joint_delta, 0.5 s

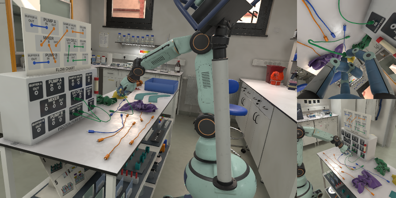R joints 9 -5 115 -39 28 50, 487 -151 162, 52 -40 -76, 69 -32 64, 18, tips 0 28 102, 11 1 142, -11 -1 142. Torso joints 145. Base. Camera 10 928 455, 27 -93 -25, -95 -29 8

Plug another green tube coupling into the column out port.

R524582386842444001485t500500499i481496489m518497489 B500500500
